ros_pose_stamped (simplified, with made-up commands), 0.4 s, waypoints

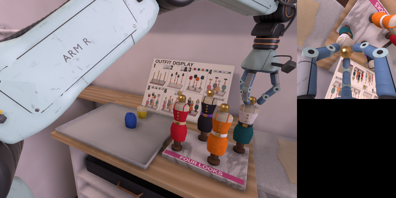R 379 -502 210, -1 0 -100, 27 96 0, 31, tips 0 -24 146, 20 12 146, -20 12 146. Base. Camera -143 -244 385, 93 11 -36, 13 -99 3
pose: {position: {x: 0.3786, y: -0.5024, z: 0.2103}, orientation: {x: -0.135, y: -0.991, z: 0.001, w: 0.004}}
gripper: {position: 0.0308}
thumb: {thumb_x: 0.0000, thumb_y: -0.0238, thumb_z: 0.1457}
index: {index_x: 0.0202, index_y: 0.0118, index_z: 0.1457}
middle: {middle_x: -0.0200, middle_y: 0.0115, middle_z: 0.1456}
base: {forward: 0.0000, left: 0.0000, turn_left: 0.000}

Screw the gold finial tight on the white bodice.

pose: {position: {x: 0.3783, y: -0.5025, z: 0.2107}, orientation: {x: 0.182, y: -0.983, z: 0.001, w: 0.003}}
gripper: {position: 0.0258}
thumb: {thumb_x: 0.0000, thumb_y: -0.0210, thumb_z: 0.1452}
index: {index_x: 0.0161, index_y: 0.0095, index_z: 0.1449}
middle: {middle_x: -0.0159, middle_y: 0.0092, middle_z: 0.1448}
base: {forward: 0.0000, left: -0.0001, turn_left: 0.000}
